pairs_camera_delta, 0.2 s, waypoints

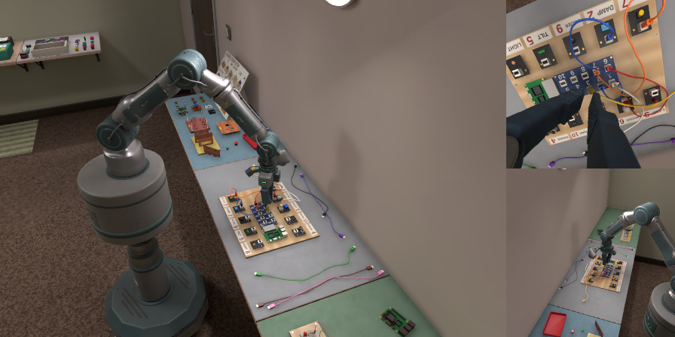R 59 118 1496, 2 81 58, 27 -57 78, 13. Base. Camera 1063, -3 -81 -58

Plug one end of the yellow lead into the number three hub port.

position x=+0 y=+0 z=+0 rotation rx=+0.9 ry=+24.0 rz=+17.1 | base forward=+0 left=+0 turn_left=+0.0
